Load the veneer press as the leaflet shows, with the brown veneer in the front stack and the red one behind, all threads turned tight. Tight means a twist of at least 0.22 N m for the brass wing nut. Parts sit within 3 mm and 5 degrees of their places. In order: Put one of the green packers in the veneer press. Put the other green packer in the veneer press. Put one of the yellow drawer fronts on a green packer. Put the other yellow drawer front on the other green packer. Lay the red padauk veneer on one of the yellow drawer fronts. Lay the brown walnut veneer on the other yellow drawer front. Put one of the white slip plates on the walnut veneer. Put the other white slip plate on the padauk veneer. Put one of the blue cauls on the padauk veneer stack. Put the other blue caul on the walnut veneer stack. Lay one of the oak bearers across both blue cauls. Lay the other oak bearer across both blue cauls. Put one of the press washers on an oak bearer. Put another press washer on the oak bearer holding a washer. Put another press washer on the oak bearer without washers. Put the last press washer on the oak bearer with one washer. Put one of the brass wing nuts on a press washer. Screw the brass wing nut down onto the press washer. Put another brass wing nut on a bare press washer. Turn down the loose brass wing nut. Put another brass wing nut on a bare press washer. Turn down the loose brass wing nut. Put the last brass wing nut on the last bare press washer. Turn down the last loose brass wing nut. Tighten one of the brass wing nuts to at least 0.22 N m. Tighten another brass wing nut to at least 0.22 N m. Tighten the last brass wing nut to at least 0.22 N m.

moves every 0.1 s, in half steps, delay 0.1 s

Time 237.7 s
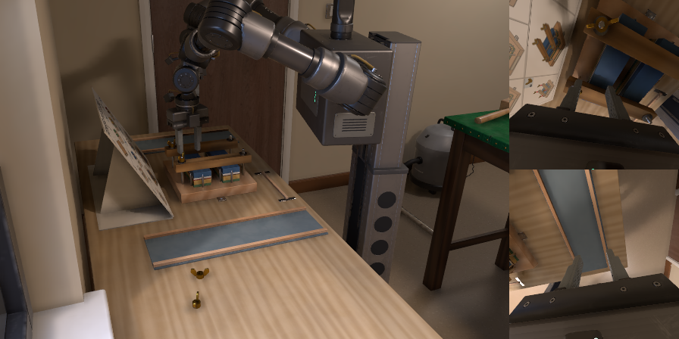C525 R446627679500600499466501594044e481540726 L457635574499600500583501556044e485536526

L533500451502492499500
L514500442502492499500
L485500453500492500500
L460502470499492498500
L447502498499492498500
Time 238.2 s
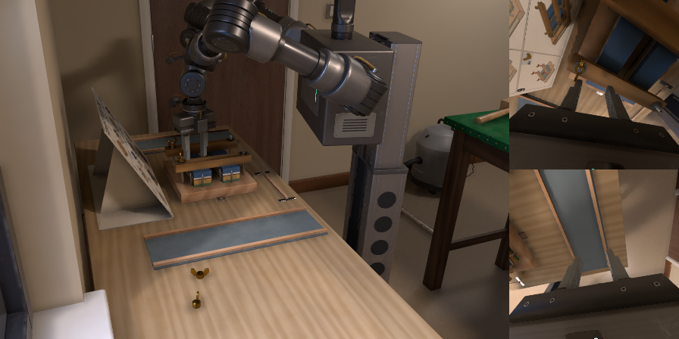C525 R446626679500600499466500594044e481540726 L458635563500600500579500561043e487537516

L445500525500492500500
L461500548498492501500
L480500559499492503500
L509500553501494502500
L535500537500494500500e499492517
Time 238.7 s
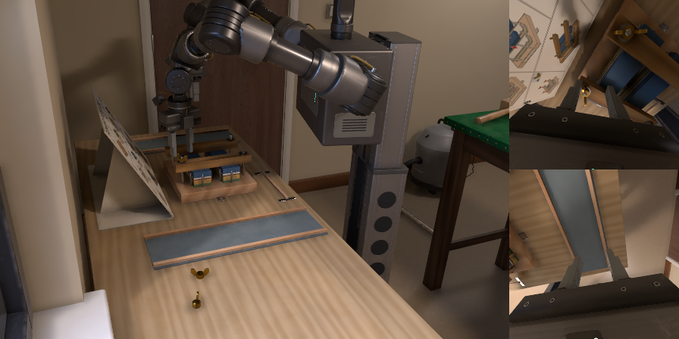C525 R446627679500600499466501594044e481540726 L450635573500600500574500567044e483539527

L551500511500494500500
L556500484500492500500
L544500461502492499500
L526500446502492499500
L511500458
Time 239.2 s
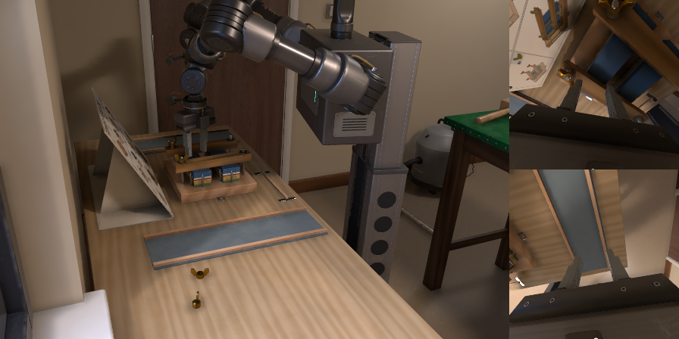C525 R446627679500600499466501594044e481540726 L461635569500600501570500571044e486537519

L503500479
hold
L499500498497498499500
hold
hold
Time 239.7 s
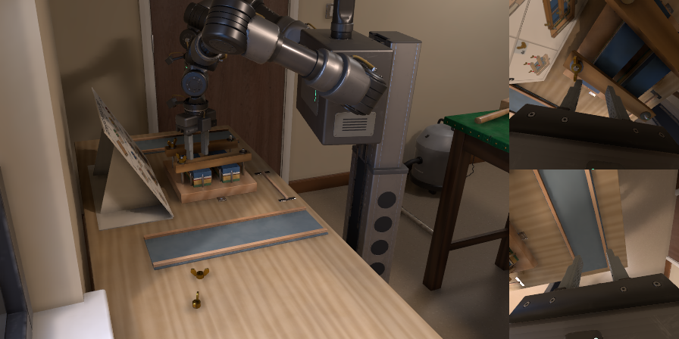C525 R446627679500600499466501594044e481540726 L461636567500600500569500572044e487537517

L499486498500500500491
L500472496
L502466487500494500500
L505476474500484500500
L505492447500470500500
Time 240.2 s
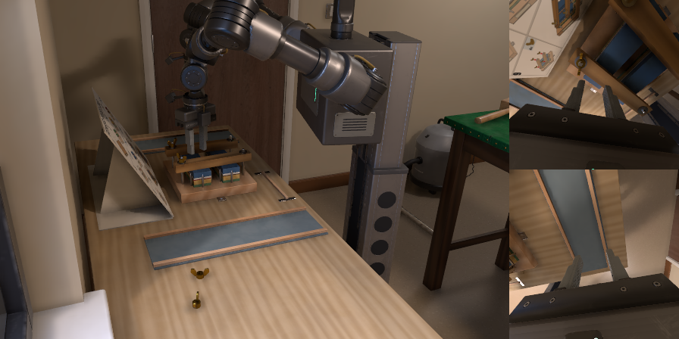C525 R446627679500600499466501594044e481539726 L461630564500600500565500576035e489534514

L507508420500458500500e527506434
L510516402500450500500e533512423
L511518397500444500500e537518419
L513518396500444500500e539520419
L513518396500444500500
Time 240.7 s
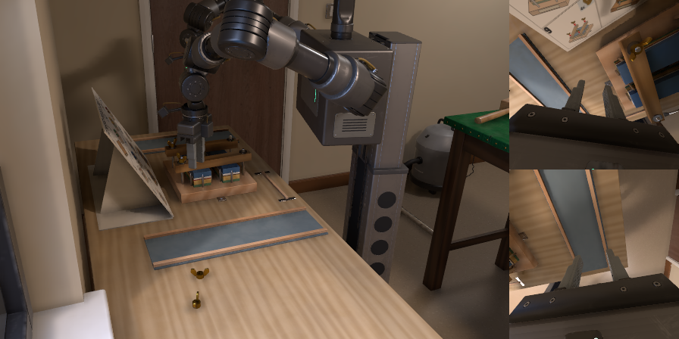C525 R446626679500600499466501594044e481540726 L464634539500600500525500597035e498538495

L511518397500444500500
L510518395500444500500
L510518395500442500500
L512518394497442499500e550522443
L513518396497444499500e549520451
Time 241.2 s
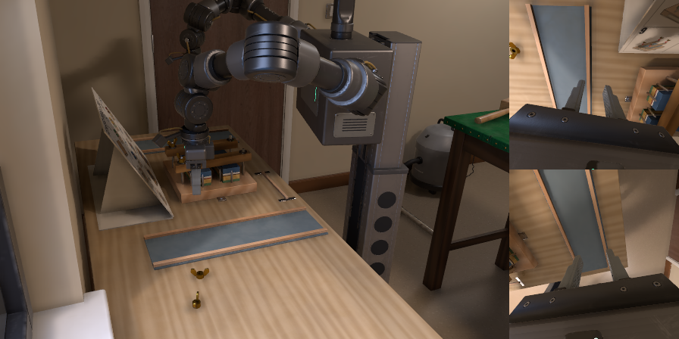C525 R446627679500600499466501594044e481540726 L467638512500600501473499596035e511545476

L510516398500444500500e549522453
L511516397500444500500
L512518394500444500500
L510520395498444501500
L510518395498444501500
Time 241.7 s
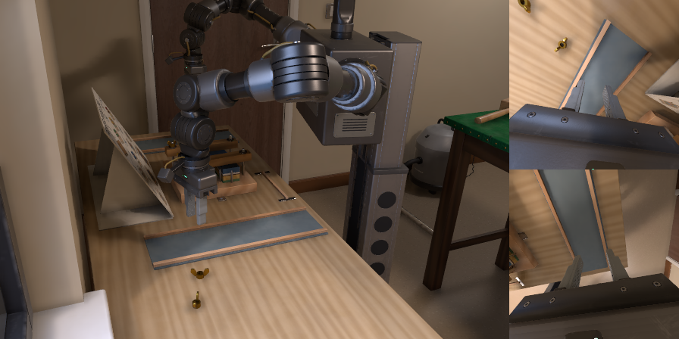C525 R446627679500600499466501594044e481540726 L470644481500600501426499567035e524552465

L511516397499444498500e531518478
L511518397499444498500e525528480
L510518398498444501500e521538480
L511518397498444501500e518532484
L511516404498448501500
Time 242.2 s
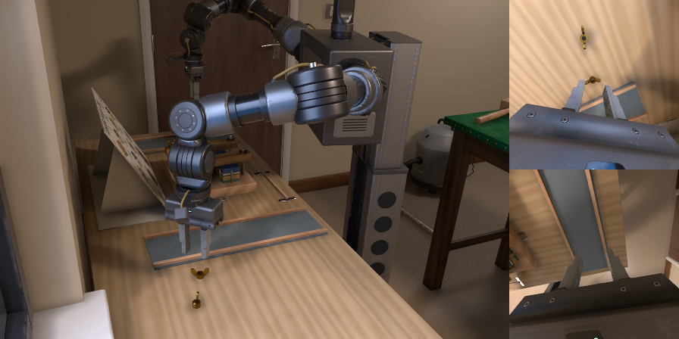C525 R446627679500600499466501594044e481540726 L473648454500600501402500521035e531560459

L507512420500456500500
L506508445500468500500
L502506466497482499500
L501502483497492499500
hold
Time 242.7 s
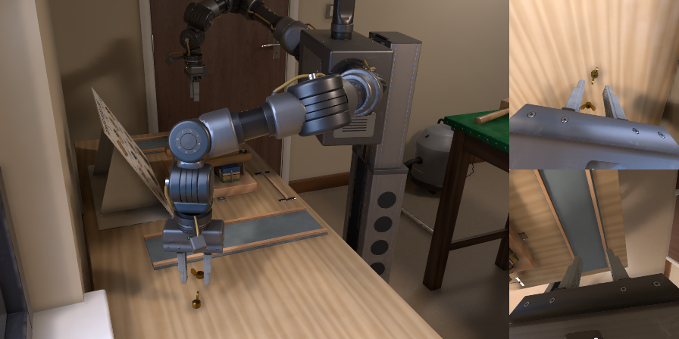C525 R446627679500600499466501594044e481540726 L474650443500600500400500500035e530563459

L500500500
hold
L500502500
L500510500500504500500
L502520499500508500500
L502536496500510500500
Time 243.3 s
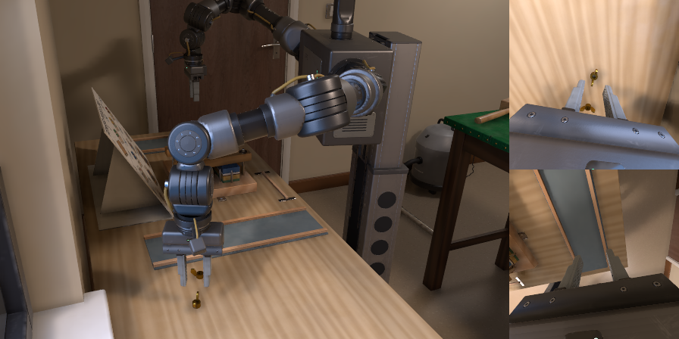C525 R446627679500600499466501594044e481540726 L474652443500600500400500503035e530564459

L501548497500510500500
L501546497500506500500e498530497
L499536498e500534496
L500526500
L501518502
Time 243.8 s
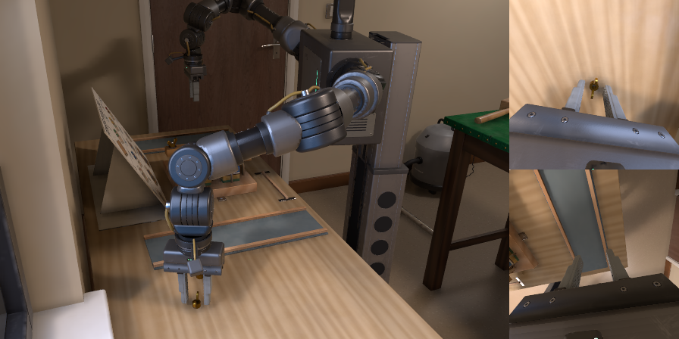C525 R446626679500600499466500594044e481539726 L474663442500600500400500508035e528571458

L500508500
hold
L500500500
hold
L500500500500502500466
hold
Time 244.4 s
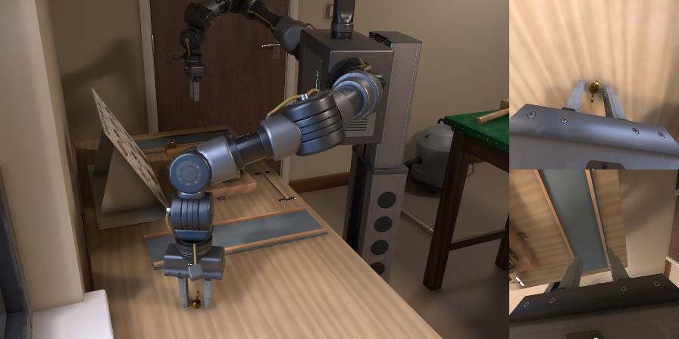C525 R446627679500600499466501594044e481540726 L474664442500600500400500508035e528571458

hold
hold
hold
hold
L501498502
L499484503
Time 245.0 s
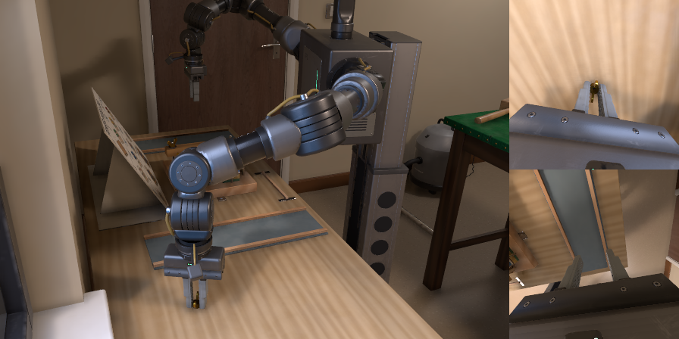C525 R446627679500600499466501594044e481540726 L474664442500600500400500509016e528571458

L501466509
L505448530500506500500
L511440556500510500500
L515450580500514500500
L515466601500518500500
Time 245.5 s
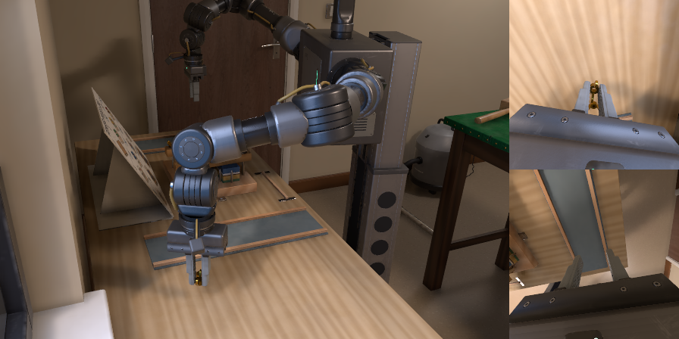C525 R446627679500600499466501594044e481540726 L476652453499600500401499515016e534566457

L517478607502520499500
L515480608502522499500e499482503
L517480607502520499500e487470510
L518480609502520499500e481468514
L519480611502520499500
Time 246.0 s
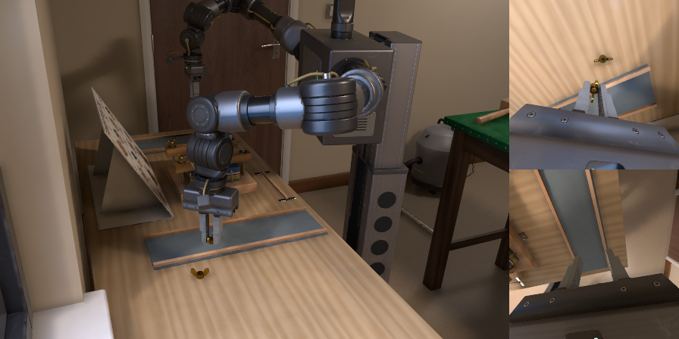C525 R446627679500600500466500594044e481540726 L480646481499600499406500533016e533560458

L516478610502520499500
L516478610502520499500e457470526
L518480609502520499500e450454538
L518480609502520499500e446452545
L517478612502522499500e440458551
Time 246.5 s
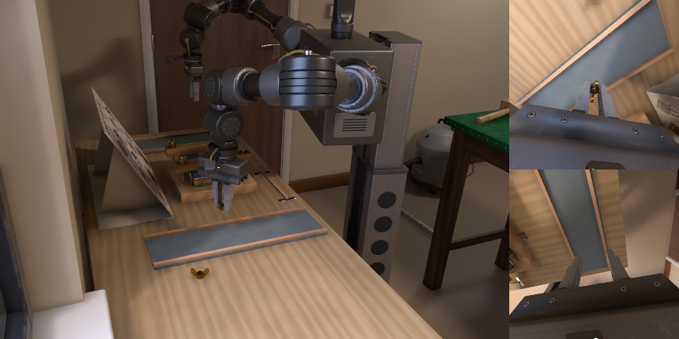C525 R446627679500600500466500594044e481540726 L484641509499600499413500549016e522551466

L516480610502522499500e438464555
L515480608502520499500
L517480607502520499500
L518480609502520499500
L518478609502520499500
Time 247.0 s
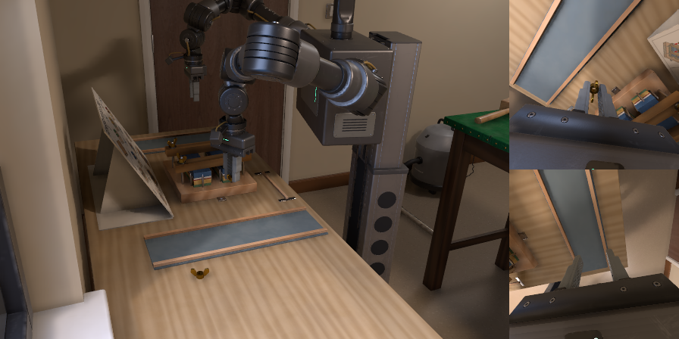C525 R446627679500600500466500594044e481540726 L489635540499600500425499566016e505542483

L516478610501520497500e442460600
L516480610500520500500
L518480609500520500500
L517482607502520499500
L516486605502520499500
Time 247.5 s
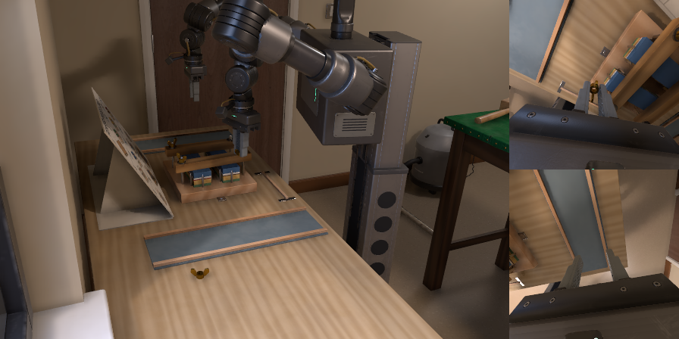C525 R446627679500600499466501594044e481540726 L493630566499600500437500578016e491533511

L516494594502518499500e476484597
L512502580500514500500
L508512551500510500500
L504518526
L503514508
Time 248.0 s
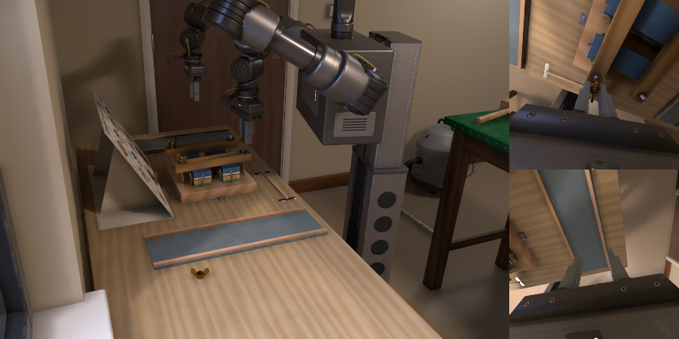C525 R446627679500600499466501594044e481540726 L496631584500600499446501584016e486532530

hold
hold
hold
hold
hold
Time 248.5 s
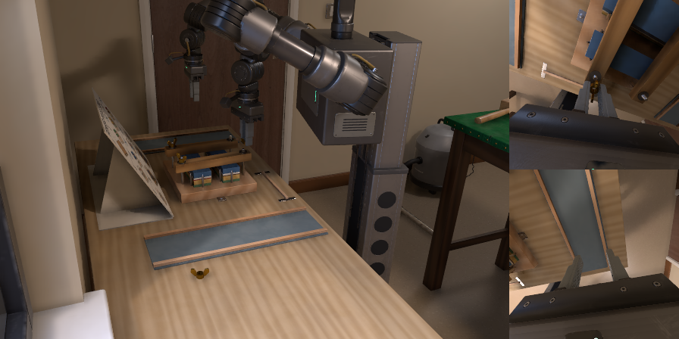C525 R446627679500600499466501594044e481540726 L496632584500600500446500584016e486533531

L499500498
hold
hold
hold
L499502498
L495504496
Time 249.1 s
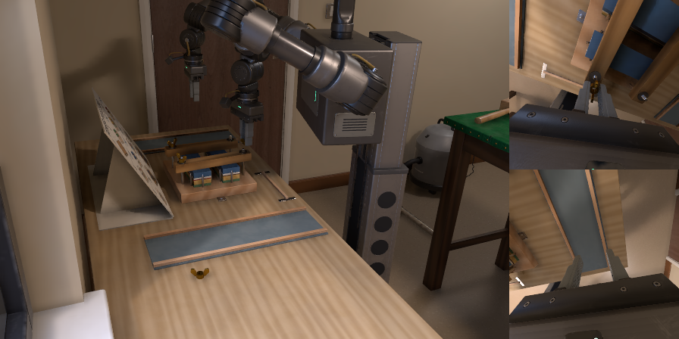C525 R446627679500600499466501594044e481540726 L496632583500600500446500584016e486533530

L492506495
L491506494
L491506494
L492506495
L496508498
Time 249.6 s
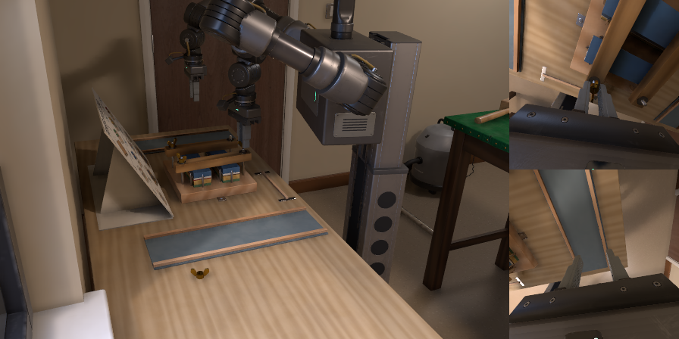C525 R446627679500600499466501594044e481540726 L493634582500600500446500584016e485535529

L500510500
L501512502
L500512500
L500510500
L500508500502522499500
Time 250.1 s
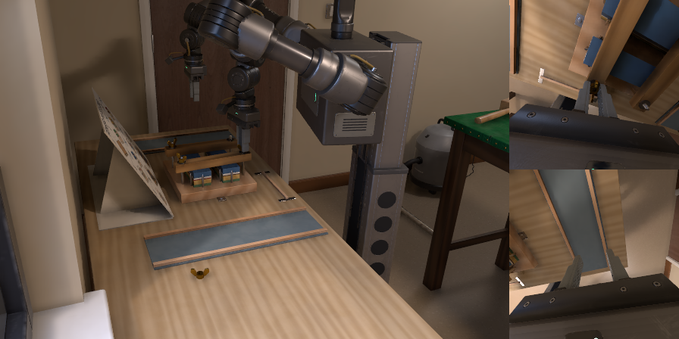C525 R446627679500600499466501594044e481540726 L493637582500600500446500584016e484537529

L500506500502566499500
L500502500501600502500e500500500
L498500501501612502500
L500502500501616502500
L500502500501614502500e500502500
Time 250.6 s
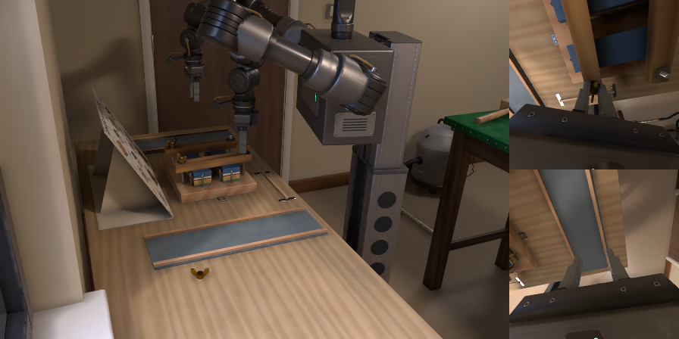C525 R446627679500600499466501594044e481540726 L494637582500600500526500597016e483538529

L500502500500614500500
L500502500500614500500
L499502498500616500500e499502498
L499502498500616500500
L499502498500594500500
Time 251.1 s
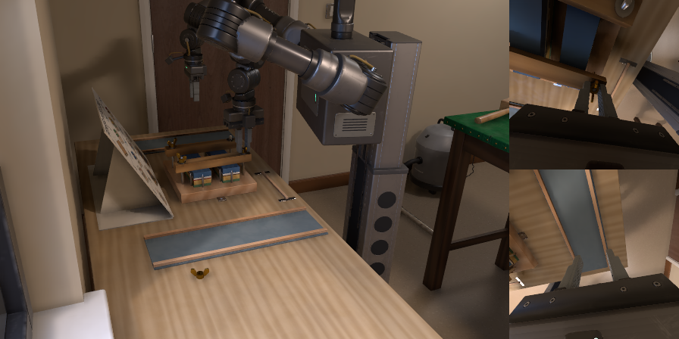C525 R446626679500600499466501594044e481539726 L494637582500600500597500526016e483539529

L497500499500550500500
hold
hold
hold
hold
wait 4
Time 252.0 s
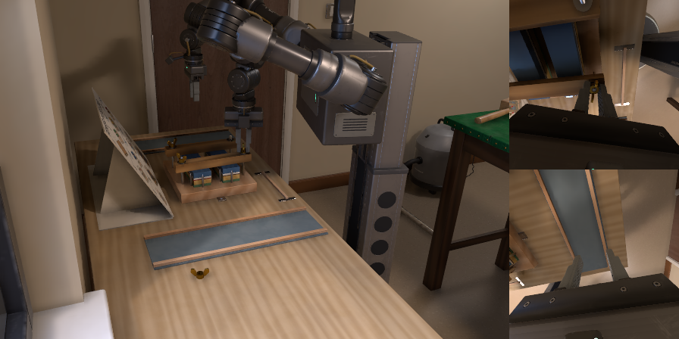C525 R446626679500600499466501594044e481540726 L494637582500600500600500504016e483539529

hold
hold
L497502499500500500528
hold
hold
L500500500500498500500
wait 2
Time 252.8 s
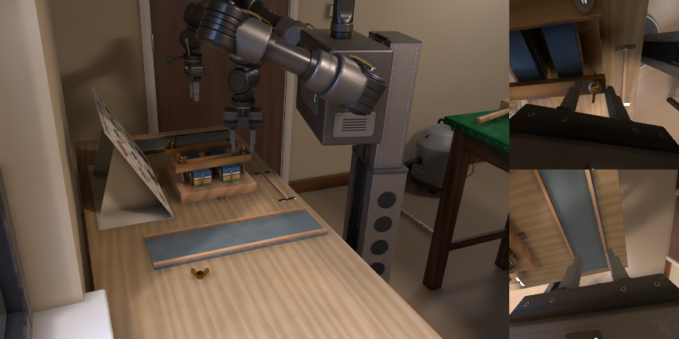C525 R446627679500600499466501594044e481540726 L493637582500600500600500504044e483539529

L503494505
L508484516
L518482529
L530488538500496500500
L542496530
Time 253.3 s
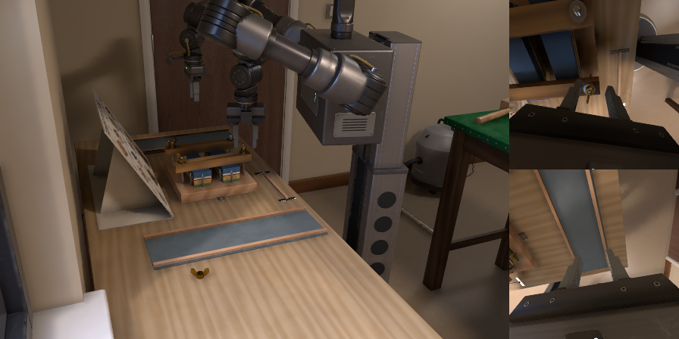C525 R446627679500600499466500594044e481540726 L497635587500600500600500505044e483537535

L548500506500494500500e504488526
L545502482e507488503
L530500465500496500500
L516502457e523460481
L500502455499496498500e548420489
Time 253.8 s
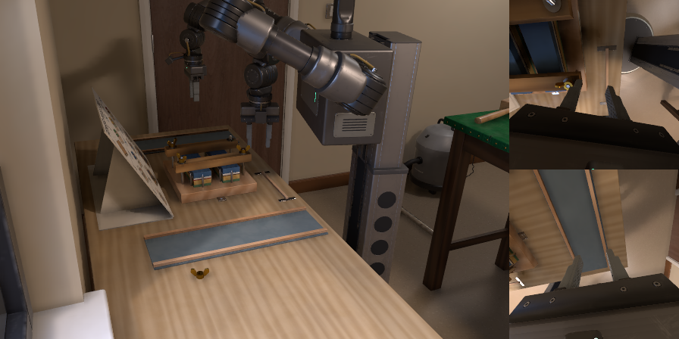C525 R446627679500600499466501594044e481540726 L506635583499600500600501508044e486532536

L482498452499494498500e541440472
L463496467500492500500e519482458
L449500489500494500500e501506471
L449502517500494500500e493508504
L464500544500494500500e492504536
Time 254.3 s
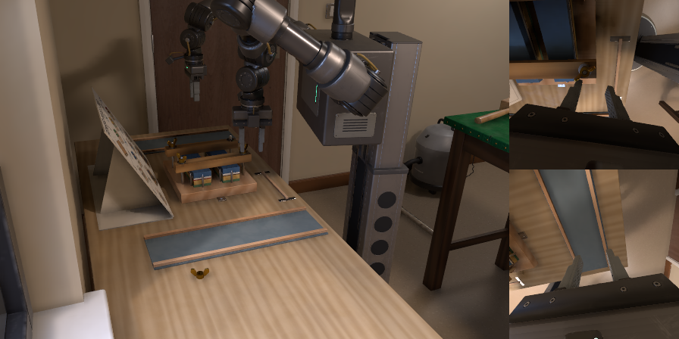C525 R446626678500600500466500594044e481540726 L497635578500600500599500514044e490526531

L486500561500494500500
L511500564499494503500
L533500546501496502500
L547500515501496502500
L547500485502494499500
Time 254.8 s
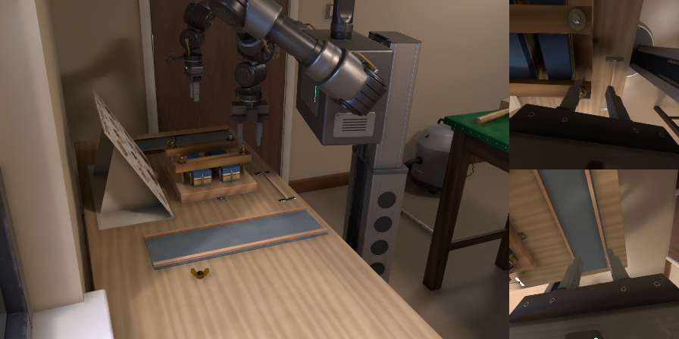C525 R446627679500600499466501594044e481540726 L500635590499600500598501519044e489525543

L540500459502494499500
L520500445502494499500
L496500441e507498444
L472502454500494500500
L454500479498494501500
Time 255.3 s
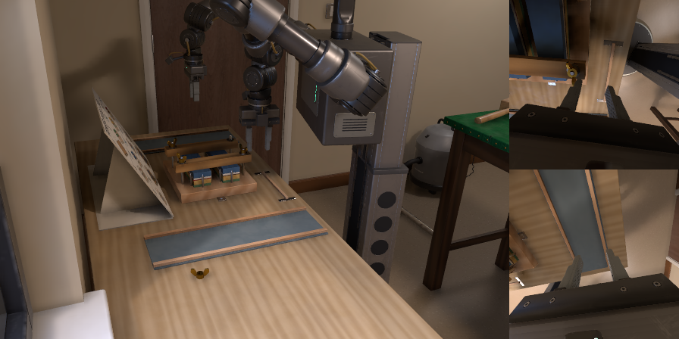C525 R446626679500600499466500594044e481540726 L502635578500600501597500524043e491525532

L451500509497494499500
L456500539498494501500
L475500558500494500500
L498500562501494502500
L522500550501496502500
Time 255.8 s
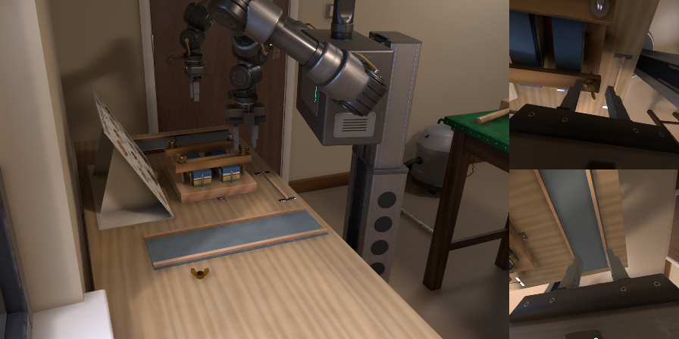C525 R446627679500600499466500594044e481540726 L495635587500600500596500529044e488527539

L544500525500496500500
L550500497500494500500e507488519
L547500469500494500500e509486492
L531500451500494500500e507492465
L506500442e503500444
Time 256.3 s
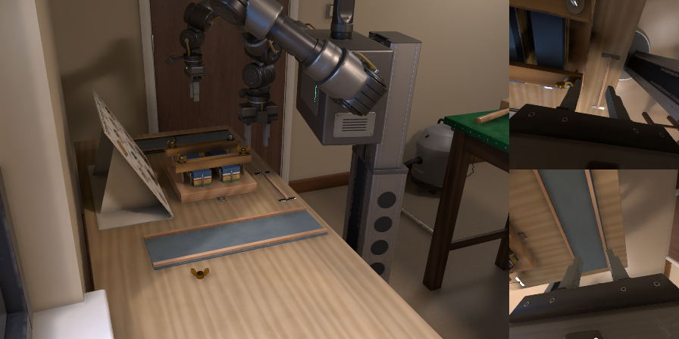C525 R446627679500600499466501594044e481540726 L505635585499600500594500533044e490525541

L482500448500494500500e503504440
L461502468499494498500e499508453
L451502497499494498500e496508482
L450500529498494501500
L463500551498494501500
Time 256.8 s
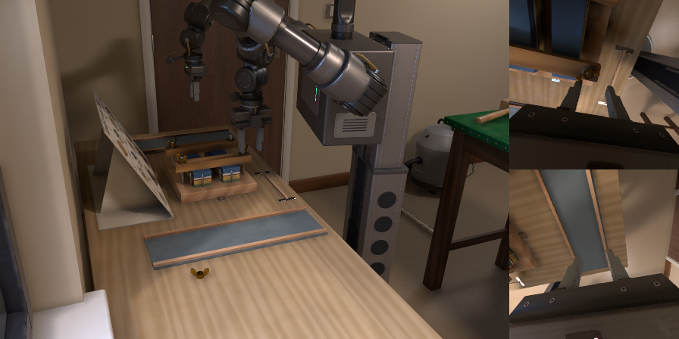C525 R446626678500600500466500594044e481540726 L497635580500600500593500538044e489527533

L487500562501494502500
L511500556501494502500
L537500536
L550500509500496500500
L553500479502494499500
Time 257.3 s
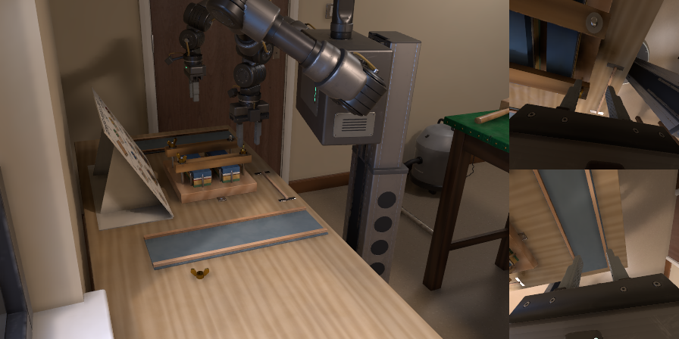C525 R446627679500600499466501594044e481540726 L500636591500600500591501542044e488527544

L541500456502494499500e508490474
L518500442500494500500e507492454
L506500445e506498452
L500500465e502502468
Le500500488
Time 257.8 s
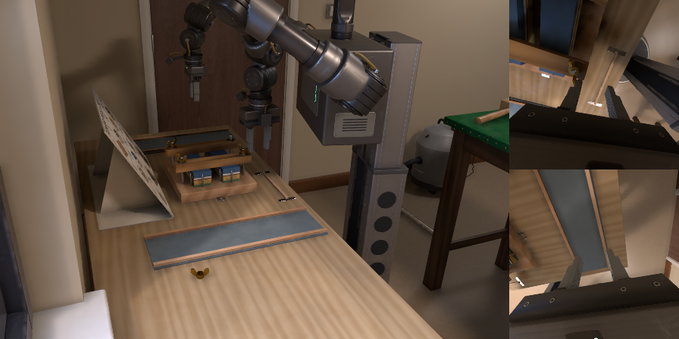C525 R446626679500600499466500594044e481540726 L505636581500600501589500545043e490526536

hold
hold
L497486495500498500491
L496470493
L495466484500496500500
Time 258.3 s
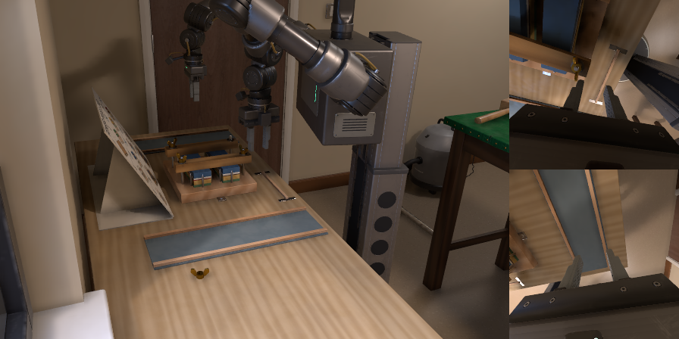C525 R446627679500600499466501594044e481540726 L504633580500600501589500546034e491523533

L495476473498492501500e525474468
L491494459498488501500e538458481
L486506450499484498500e566422523
L485510446499484498500e581408563
L478508431500480500500e569428558
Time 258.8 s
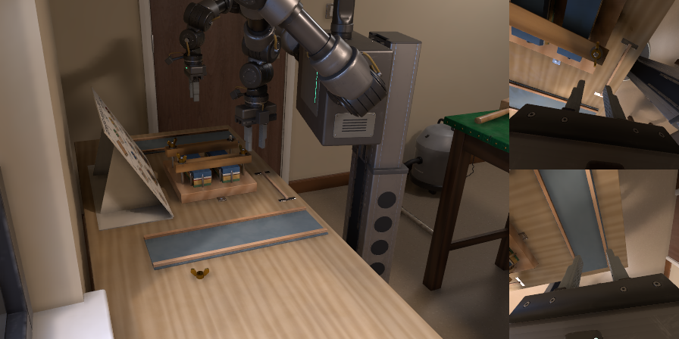C525 R446627679500600500466500594044e481540726 L501631569500600500583500556034e505509536

L475510414501474502500e525482473
L470516399501470502500e493528382
L471524389502468499500e488556340
L470524387500468500500e502564339
L471520393498470501500e517566348
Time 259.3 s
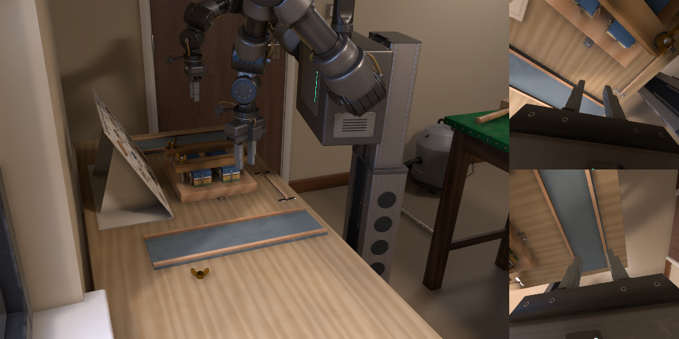C525 R445627678500600500466500594044e481540726 L494636543500600501566499575034e507514509

L475518398498470501500e529568364
L474518396497468499500e540568379
L471520393497468499500e545572390
L470520391498468501500e549580397
L470520391498468501500e551584407
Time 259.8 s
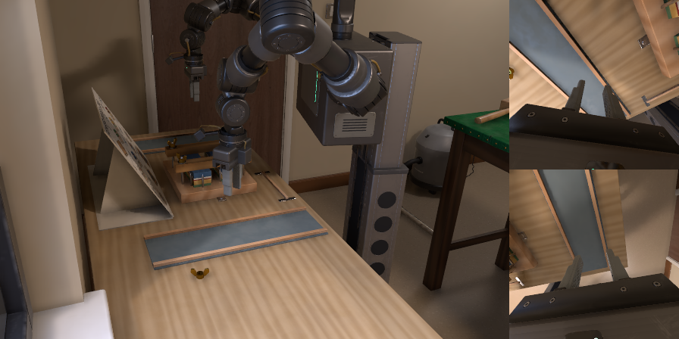C525 R446627679500600499466501594044e481540726 L487641516500600501542499591034e518534477

L472520395498470501500e549584423
L471518396497470499500e543582436
L470518394497468499500e537578449
L471520393500468500500e530560465
L470520391498468501500e521540477
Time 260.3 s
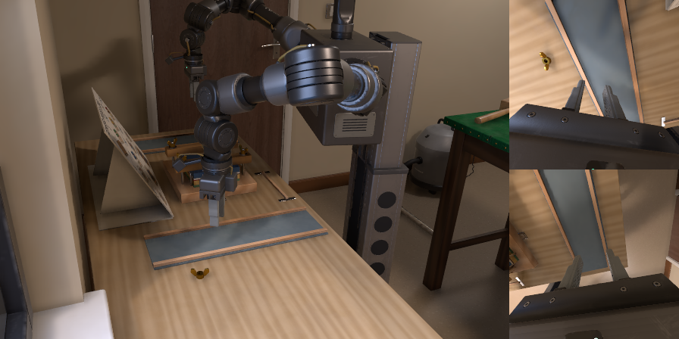C525 R446627679500600499466501594044e481540726 L479646488500600501515499599034e529554461

L472516397498470501500e510524489
L474514413498472501500e501520494
L478512431498478501500e497526495
L484506451498486501500e498518497
L492504472498492501500e497510499
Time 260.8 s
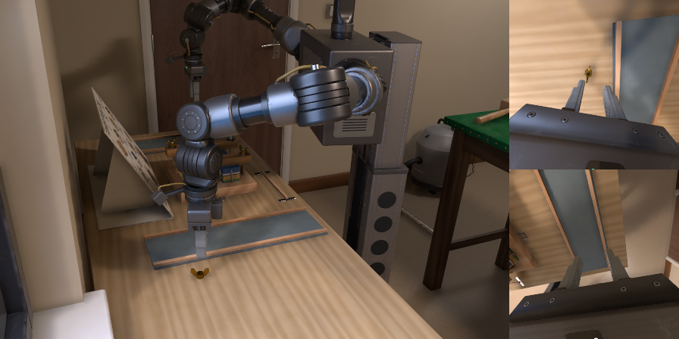C525 R446627679500600499466501594044e481540726 L474650467500600501493499600034e531560459

hold
hold
hold
L500500500500500500500
L500502500
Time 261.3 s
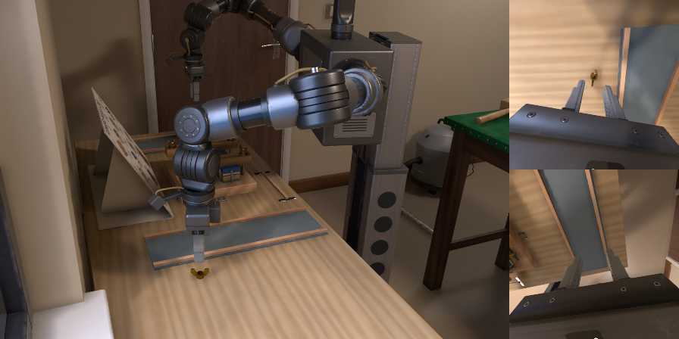C525 R446627679500600499466501594044e481540726 L473650466500600500492500600034e531560459

L500510500
L500522500
L500538500
L500546500
L499542498e492534498
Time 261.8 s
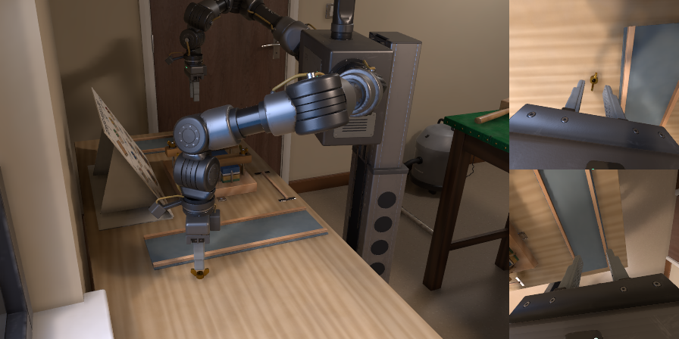C525 R446627679500600499466501594044e481540726 L473657466500600500492500600034e529564459

L500534500500502500500
L500526500
L500518500
L500508500
hold
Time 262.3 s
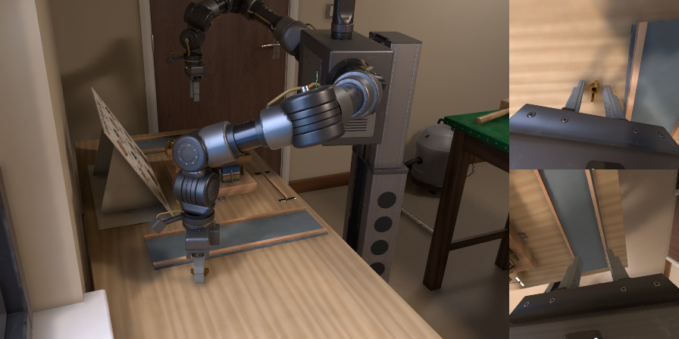C525 R446627679500600499466501594044e481540726 L473664466500600500493500600034e528568459

L501500502
hold
L500500500500500500466
hold
hold
hold
